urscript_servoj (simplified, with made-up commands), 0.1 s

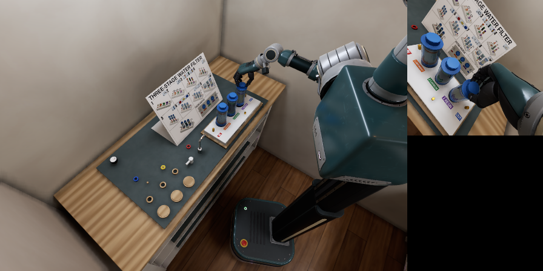R joints -40 34 48 105 65 -59 -24, 279 -526 191, 1 1 -100, 99 -11 1, 27, tips 14 27 124, 24 69 126, 4 69 125, -12 61 122, -28 64 110. Torso joints 896. Base. Camera 345 346 954, 9 -56 -82, -99 -16 0
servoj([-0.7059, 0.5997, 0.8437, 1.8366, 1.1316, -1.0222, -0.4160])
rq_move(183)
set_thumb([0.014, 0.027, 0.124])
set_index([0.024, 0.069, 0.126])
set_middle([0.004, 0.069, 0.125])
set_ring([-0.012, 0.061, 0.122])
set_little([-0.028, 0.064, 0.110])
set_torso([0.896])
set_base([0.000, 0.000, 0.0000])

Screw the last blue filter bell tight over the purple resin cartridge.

servoj([-0.5784, 0.4466, 0.8187, 1.9850, 0.6121, -1.1369, 0.1803])
rq_move(223)
set_thumb([0.020, 0.065, 0.107])
set_index([0.020, 0.043, 0.117])
set_middle([0.005, 0.057, 0.121])
set_base([0.000, 0.000, 0.0001])
